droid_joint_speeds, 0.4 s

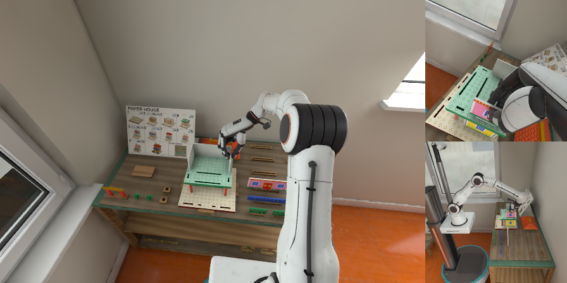R joints 0 39 81 11 94 -128, 601 144 969, -26 2 -97, 0 100 2, 1, tips 21 53 175, 33 76 178, 9 76 177, -15 61 79, -31 60 72. Torso joints 545. Base. Camera 24 166 1615, 71 8 -70, 11 -99 0

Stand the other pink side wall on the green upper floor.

[0.00, 0.02, 0.00, 0.01, -0.02, -0.01, 1.00, -0.002, -0.003, 0.001, 0.000, 0.000, 0.000, 0.000, 0.000, 0.000, 0.000, 0.000, 0.000, 0.000, 0.000, 0.000, 0.000, 0.000, 0.000, 0.000]
